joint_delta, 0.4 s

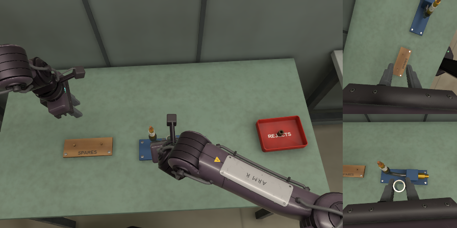R joints 85 52 -92 129 -65 -33 -42, 465 -108 225, 51 19 -84, 36 -93 0, 24. L joints 125 45 -124 109 -62 18 -87, 494 176 280, 10 -16 -98, -88 -48 -2, 29. Torso joints 805. Base. Camera 171 -189 1052, 42 10 -90, 20 -98 -2

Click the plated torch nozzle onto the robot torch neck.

R563413556449422585535476 L490617520593544360681500 B500500500
